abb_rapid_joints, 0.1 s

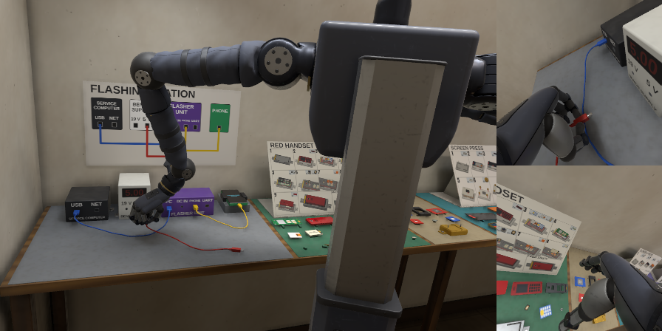R joints 71 44 -77 125 -137 89 -104, 492 -129 1115, 0 0 -100, 100 0 0, 96, tips 15 -12 123, 21 106 124, 4 106 125, -13 107 122, -28 104 102. L joints -9 86 -59 101 -143 62 -1, 159 605 836, 11 9 -99, 62 -79 0, 1, tips 18 -34 106, 19 -56 108, 7 -45 63, -10 -43 56, -22 -41 51. Torso joints 852. Base. Camera -783 142 1341, 95 15 -27, 18 -98 8
T_ROB_R: MoveAbsJ [70.7,44.4,-76.6,125.2,-137.4,89.2,-103.6], vmax, fine, tool0;
T_ROB_R: g_MoveTo 96.0;
T_ROB_R: Set_thumb [14.9,-12.0,123.1];
T_ROB_R: Set_index [21.1,105.6,124.2];
T_ROB_R: Set_middle [4.0,106.3,125.3];
T_ROB_R: Set_ring [-12.5,106.7,121.6];
T_ROB_R: Set_little [-28.2,104.4,102.2];
T_ROB_L: MoveAbsJ [-8.8,85.9,-59.4,100.6,-142.6,61.7,-0.6], vmax, fine, tool0;
T_ROB_L: g_MoveTo 1.3;
T_ROB_L: Set_thumb [18.1,-34.4,106.1];
T_ROB_L: Set_index [18.5,-56.1,108.0];
T_ROB_L: Set_middle [6.7,-45.5,62.9];
T_ROB_L: Set_ring [-9.7,-42.7,56.4];
T_ROB_L: Set_little [-21.7,-41.4,51.4];
Set_torso [851.8];
Set_base [0.0,0.0,0.0];

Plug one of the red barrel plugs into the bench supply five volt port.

T_ROB_L: MoveAbsJ [-8.7,85.7,-59.5,99.8,-145.4,60.4,-3.0], vmax, fine, tool0;
T_ROB_L: g_MoveTo 0.3;
T_ROB_L: Set_thumb [19.9,-51.5,95.7];
T_ROB_L: Set_index [22.5,-39.4,96.5];
T_ROB_L: Set_middle [6.7,-45.5,62.8];
T_ROB_L: Set_ring [-9.8,-42.9,56.2];
T_ROB_L: Set_little [-20.8,-41.4,52.2];
Set_base [-0.1,0.0,0.0];
